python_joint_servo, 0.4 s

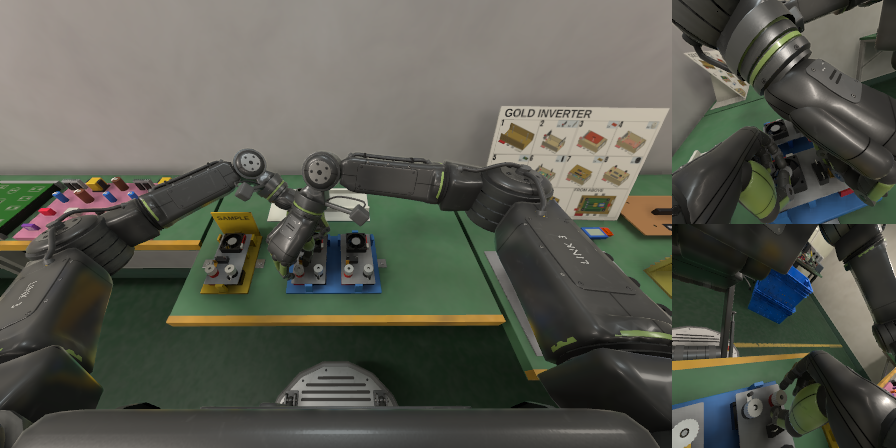R joints 83 12 -89 91 116 -71 -63, 338 83 55, 0 0 -100, -73 68 0, 14, tips 15 26 124, 16 67 125, 6 43 74, -10 40 66, -22 39 60. L joints 70 36 -75 86 120 -72 -40, 420 59 42, -40 -14 -90, -6 99 -13, 0, tips 17 -38 106, 19 -56 108, 6 -44 74, -10 -40 66, -21 -39 60. Torso joints 333. Base. Head 0 50. Camera 98 1 493, 64 0 -77, 0 -100 0
right.servo_j([1.455, 0.203, -1.546, 1.596, 2.025, -1.240, -1.095])
right.gripper.move(0.014)
right.move_thumb(0.015, 0.026, 0.124)
right.move_index(0.016, 0.067, 0.125)
right.move_middle(0.006, 0.043, 0.074)
right.move_ring(-0.010, 0.040, 0.066)
right.move_little(-0.022, 0.039, 0.060)
left.servo_j([1.216, 0.632, -1.311, 1.497, 2.096, -1.252, -0.695])
left.gripper.move(0.000)
left.move_thumb(0.017, -0.038, 0.106)
left.move_index(0.019, -0.056, 0.108)
left.move_middle(0.006, -0.044, 0.074)
left.move_ring(-0.010, -0.040, 0.066)
left.move_little(-0.021, -0.039, 0.060)
torso.move(0.333)
base.move(0.000, 0.000, 0.000)
head.move(-0.002, 0.872)

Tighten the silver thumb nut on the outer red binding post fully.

right.servo_j([1.454, 0.202, -1.546, 1.589, 2.025, -1.242, -1.099])
right.gripper.move(0.005)
right.move_thumb(0.015, 0.030, 0.124)
right.move_index(0.016, 0.058, 0.125)
right.move_middle(0.006, 0.044, 0.074)
left.servo_j([1.207, 0.629, -1.315, 1.489, 2.094, -1.250, -0.705])
left.gripper.move(0.001)
left.move_thumb(0.013, -0.034, 0.109)
